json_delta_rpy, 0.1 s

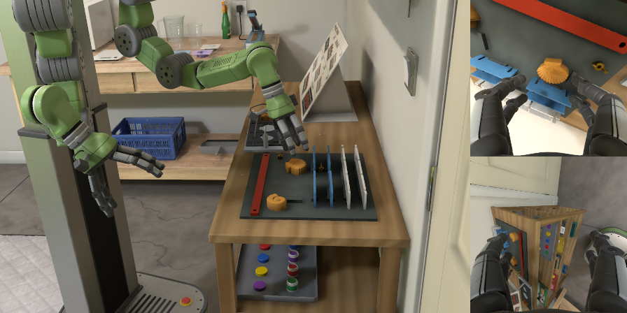R 335 -313 129, 56 22 -80, -73 -32 -60, 126, tips 18 -74 147, 18 74 147, -18 74 147, -18 -74 147. L 574 105 79, 38 -7 -92, -49 83 -26, 72, tips 19 44 146, 18 -44 146, -18 -44 147, -18 44 147. Base. Camera 947 -1100 640, -38 82 -42, 92 39 -6

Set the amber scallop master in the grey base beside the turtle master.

{"left": {"position": {"x": 0.1, "y": 0.5, "z": -7.3}, "rotation": {"roll": 1.1, "pitch": 5.7, "yaw": 0.1}}}
